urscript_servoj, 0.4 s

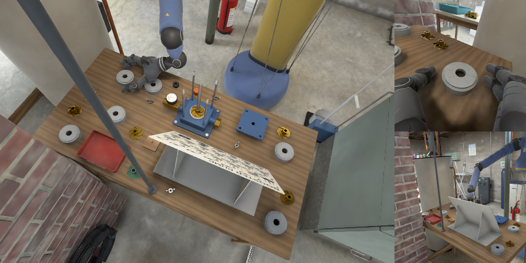R joints 61 30 -96 66 -38 -81 -119, 975 -417 27, 56 -73 -40, -77 -64 9, 111, tips 0 -68 177, 15 66 178, -15 66 178. Torso joints 880. Base. Camera 1378 186 900, -37 -19 -91, -55 83 6
servoj([1.0567, 0.5224, -1.6691, 1.1575, -0.6700, -1.4084, -2.0780])
rq_move(69)
set_thumb([0.000, -0.068, 0.177])
set_index([0.015, 0.066, 0.178])
set_middle([-0.015, 0.066, 0.178])
set_torso([0.880])
set_base([0.000, 0.000, 0.0000])

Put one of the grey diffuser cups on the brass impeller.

servoj([1.0561, 0.5233, -1.6686, 1.1585, -0.6706, -1.4069, -2.0780])
rq_move(119)
set_thumb([0.000, -0.048, 0.177])
set_index([0.015, 0.067, 0.178])
set_middle([-0.015, 0.045, 0.179])
set_base([0.000, 0.000, 0.0004])
